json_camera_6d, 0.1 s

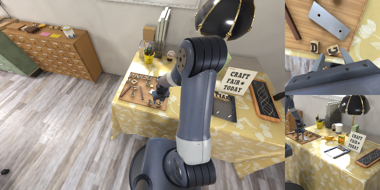R 122 48 802, 0 55 83, 97 -19 13, 54. Base. Camera 751, 0 -56 -83
{"arm": {"position": [0.122, 0.048, 0.802], "rotation": [-0.226, -0.812, 0.538, 0.974, -0.187, 0.126], "gripper": 0.054}, "base": [0.000, 0.000, 0.000]}

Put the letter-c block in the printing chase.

{"arm": {"position": [0.123, 0.049, 0.802], "rotation": [-0.226, -0.812, 0.538, 0.974, -0.187, 0.126], "gripper": 0.054}, "base": [0.000, 0.000, 0.000]}
